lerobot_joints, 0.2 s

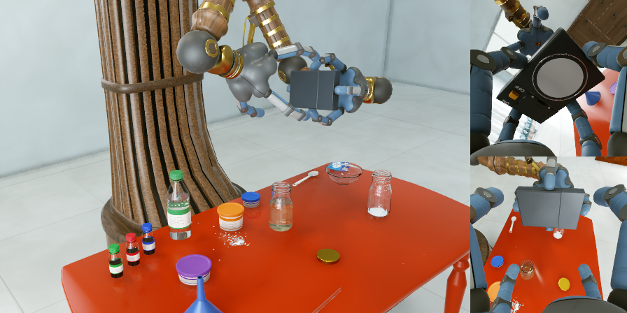R joints -24 102 131 96 -79 -113 -36, 659 -96 429, -6 92 -39, 82 -18 -55, 170, tips 0 -94 179, 95 0 179, 0 95 179, -95 1 179. L joints 49 24 -61 85 120 -77 -4, 650 22 398, 0 -99 17, -99 -3 -15, 136, tips 0 77 179, 54 0 178, 0 -79 178, -55 0 178. Torso joints 215. Camera 1439 -895 689, -72 59 -37, 64 77 -2
{"right_j1.pos": -23.8, "right_j2.pos": 102.0, "right_j3.pos": 131.1, "right_j4.pos": 96.3, "right_j5.pos": -78.5, "right_j6.pos": -112.5, "right_j7.pos": -35.8, "right_grip.pos": 87, "right_thumb_x.pos": 0.0, "right_thumb_y.pos": -94.3, "right_thumb_z.pos": 179.0, "right_index_x.pos": 94.5, "right_index_y.pos": -0.1, "right_index_z.pos": 179.0, "right_middle_x.pos": 0.2, "right_middle_y.pos": 94.9, "right_middle_z.pos": 179.1, "right_ring_x.pos": -94.6, "right_ring_y.pos": 0.5, "right_ring_z.pos": 179.2, "left_j1.pos": 49.4, "left_j2.pos": 24.0, "left_j3.pos": -60.9, "left_j4.pos": 85.1, "left_j5.pos": 119.5, "left_j6.pos": -77.3, "left_j7.pos": -4.1, "left_grip.pos": 69, "left_thumb_x.pos": 0.0, "left_thumb_y.pos": 76.7, "left_thumb_z.pos": 178.6, "left_index_x.pos": 53.9, "left_index_y.pos": -0.3, "left_index_z.pos": 178.4, "left_middle_x.pos": 0.0, "left_middle_y.pos": -78.5, "left_middle_z.pos": 178.5, "left_ring_x.pos": -55.3, "left_ring_y.pos": -0.3, "left_ring_z.pos": 178.4, "t1.pos": 215.4}

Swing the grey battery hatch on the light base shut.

{"right_j1.pos": -21.6, "right_j2.pos": 104.0, "right_j3.pos": 128.4, "right_j4.pos": 97.2, "right_j5.pos": -85.2, "right_j6.pos": -109.1, "right_j7.pos": -39.0, "right_grip.pos": 87, "right_thumb_x.pos": 0.0, "right_thumb_y.pos": -94.9, "right_thumb_z.pos": 179.0, "right_index_x.pos": 94.9, "right_index_y.pos": 0.0, "right_index_z.pos": 178.9, "right_middle_x.pos": 0.3, "right_middle_y.pos": 94.8, "right_middle_z.pos": 179.1, "right_ring_x.pos": -94.5, "right_ring_y.pos": 0.5, "right_ring_z.pos": 179.3, "left_j1.pos": 50.5, "left_j2.pos": 25.8, "left_j3.pos": -63.3, "left_j4.pos": 88.5, "left_j5.pos": 113.5, "left_j6.pos": -75.3, "left_j7.pos": 0.5, "left_grip.pos": 62, "left_thumb_x.pos": 0.0, "left_thumb_y.pos": 55.2, "left_thumb_z.pos": 176.7, "left_index_x.pos": 24.3, "left_index_y.pos": -0.1, "left_index_z.pos": 168.4, "left_middle_x.pos": 0.1, "left_middle_y.pos": -45.5, "left_middle_z.pos": 174.5, "left_ring_x.pos": -24.6, "left_ring_y.pos": -0.1, "left_ring_z.pos": 168.5, "t1.pos": 217.1}
